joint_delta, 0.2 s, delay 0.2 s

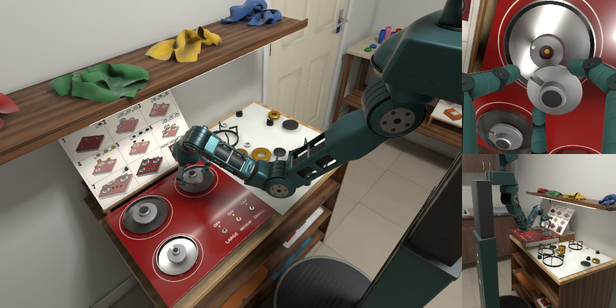R joints -33 33 92 -30 -84 -148, 569 230 139, 18 -3 -98, -98 12 -18, 66, tips 0 -33 150, 39 23 152, -39 23 152. Torso joints 662. Base. Camera -42 585 834, 55 -50 -67, -71 -70 -6

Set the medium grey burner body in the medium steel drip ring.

R560459521597618395485t500500500i486491497m515492497 B500500500
